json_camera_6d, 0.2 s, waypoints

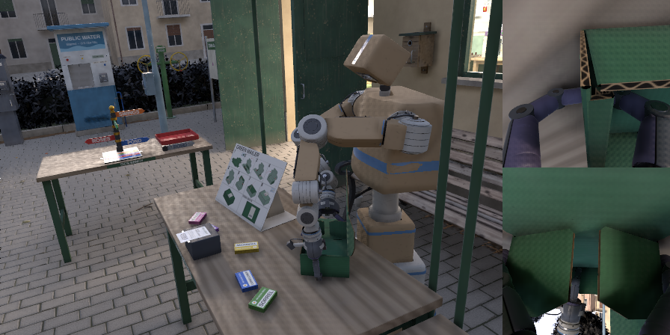R 287 261 1440, -11 89 -45, 97 0 -23, 126, tips 0 -90 136, 0 87 138. L 226 355 1244, 22 92 33, 20 -38 90, 5, tips 0 13 129, 0 -8 129. Base. Camera 800, -8 -94 -33
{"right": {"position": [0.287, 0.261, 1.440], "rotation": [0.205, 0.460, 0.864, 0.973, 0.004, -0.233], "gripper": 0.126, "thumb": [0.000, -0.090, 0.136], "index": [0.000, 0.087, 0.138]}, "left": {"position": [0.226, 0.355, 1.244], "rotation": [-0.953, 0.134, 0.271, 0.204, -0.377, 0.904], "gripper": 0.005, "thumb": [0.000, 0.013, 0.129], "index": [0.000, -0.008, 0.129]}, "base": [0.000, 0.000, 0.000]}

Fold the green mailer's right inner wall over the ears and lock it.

{"right": {"position": [0.286, 0.263, 1.436], "rotation": [0.204, 0.451, 0.869, 0.973, 0.001, -0.229], "gripper": 0.126, "thumb": [0.000, -0.089, 0.137], "index": [0.000, 0.086, 0.138]}, "left": {"position": [0.227, 0.355, 1.245], "rotation": [-0.953, 0.135, 0.270, 0.203, -0.377, 0.904], "gripper": 0.000, "thumb": [0.000, 0.011, 0.128], "index": [0.000, -0.004, 0.128]}, "base": [0.000, 0.000, 0.000]}
